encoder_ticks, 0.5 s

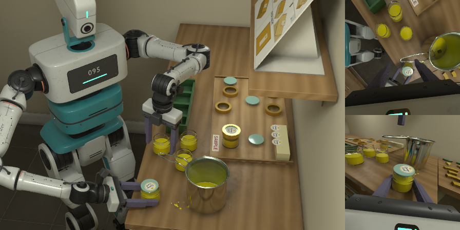R joints 54 47 -83 95 -39 18 -83, 511 -18 21, 32 88 -34, 94 -34 0, 67. L joints 98 19 -81 84 100 -102 -2, 468 60 186, -6 -2 -100, 93 37 -7, 86. Torso joints 371. Base. Camera 1497 -656 1290, -63 47 -61, 61 80 -1
2664,2584,1103,3134,1599,2257,1103,67,3162,2268,1124,2999,3190,884,2024,86,371,0,0,2048

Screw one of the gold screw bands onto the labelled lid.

2664,2585,1102,3136,1598,2256,1104,54,3143,2513,1133,3231,3201,887,2122,86,371,0,0,2048
